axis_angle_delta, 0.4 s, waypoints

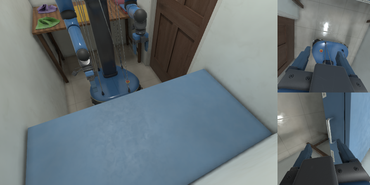R 461 -212 741, 64 0 -77, 77 0 64, 75. L 348 164 862, 10 0 -99, 0 -100 0, 76. Base. Camera 1080 -197 1444, -54 27 -79, 41 91 2

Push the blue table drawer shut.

right position: -3.1 0.0 0.7; rotation: -0.03 -1.00 -0.05 0.2; gripper: 8.2
base: 0.0 0.0 0.0
